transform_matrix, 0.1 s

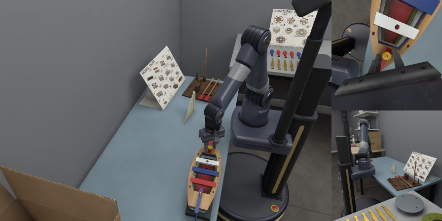R 266 298 891, 0 0 -100, 83 56 0, 34. Base. Camera 234 1110 1788, 23 -74 -64, -97 -26 -4
matrix: -0.565 0.825 0.000 0.266 0.825 0.565 0.000 0.298 0.000 0.000 -1.000 0.891; gripper: 0.034
base: 0.000 0.000 0.000

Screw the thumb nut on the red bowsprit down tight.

matrix: -0.886 0.464 0.000 0.266 0.464 0.886 -0.001 0.298 0.000 -0.001 -1.000 0.891
